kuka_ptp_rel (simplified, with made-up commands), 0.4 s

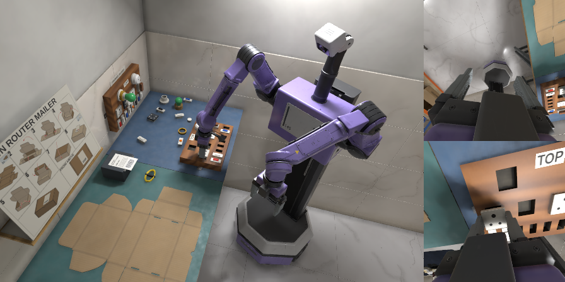R joints 147 0 -13 122 23 -31 41, 413 -318 72, 0 0 -100, -84 -54 0, 49. L joints 148 2 19 80 12 -83 44, 554 141 273, 0 0 -100, 0 -100 0, 94. Torso joints 723. Base. Camera 1171 415 1162, -54 -48 -69, -72 69 7

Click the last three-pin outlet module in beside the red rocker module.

R: PTP_REL {A1 -0.70, A2 0.26, A3 0.04, A4 -0.18, A5 -0.12, A6 0.65, A7 -0.30}
R: GRIP(38.8)
